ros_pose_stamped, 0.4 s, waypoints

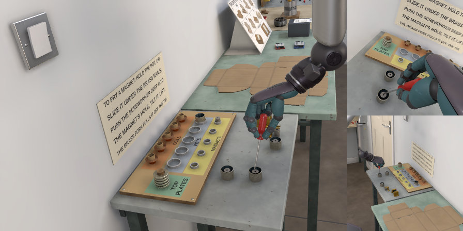R 439 44 108, 13 31 -94, 99 6 16, 6, tips 16 36 124, 23 55 125, 6 59 125, -11 43 56, -22 42 51. Base. Camera 242 772 554, 46 -77 -44, -88 -44 -15
pose: {position: {x: 0.4386, y: 0.0443, z: 0.1076}, orientation: {x: -0.666, y: -0.726, z: -0.160, w: 0.058}}
gripper: {position: 0.0062}
thumb: {thumb_x: 0.0158, thumb_y: 0.0358, thumb_z: 0.1237}
index: {index_x: 0.0233, index_y: 0.0551, index_z: 0.1246}
middle: {middle_x: 0.0064, middle_y: 0.0589, middle_z: 0.1247}
ring: {ring_x: -0.0105, ring_y: 0.0426, ring_z: 0.0558}
little: {little_x: -0.0220, little_y: 0.0417, little_z: 0.0510}
base: {forward: 0.0000, left: 0.0000, turn_left: 0.000}

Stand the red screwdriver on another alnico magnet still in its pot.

pose: {position: {x: 0.4353, y: 0.0460, z: 0.1027}, orientation: {x: -0.667, y: -0.726, z: -0.161, w: 0.045}}
gripper: {position: 0.0000}
thumb: {thumb_x: 0.0139, thumb_y: 0.0489, thumb_z: 0.1189}
index: {index_x: 0.0229, index_y: 0.0536, index_z: 0.1236}
middle: {middle_x: 0.0054, middle_y: 0.0474, middle_z: 0.1192}
ring: {ring_x: -0.0108, ring_y: 0.0429, ring_z: 0.0555}
little: {little_x: -0.0216, little_y: 0.0417, little_z: 0.0511}
base: {forward: 0.0002, left: -0.0001, turn_left: 0.000}
